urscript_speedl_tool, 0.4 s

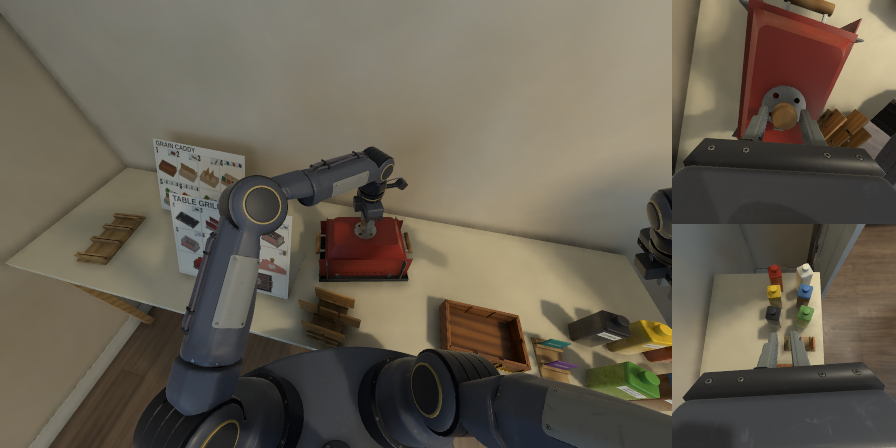R 587 392 176, 61 79 -10, -15 0 -99, 17. L 94 575 472, 0 100 0, 17 0 -99, 45. Base. Camera 789, 0 77 63, 100 0 0

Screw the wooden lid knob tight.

speedl(in_tool([0.000, 0.000, 0.000, 0.00, 0.00, 0.00]), a=5) # right
rq_move(215) # right
speedl(in_tool([0.000, 0.000, 0.000, 0.00, 0.00, 0.04]), a=5) # left
rq_move(255) # left
set_base([0.000, 0.000, 0.000])
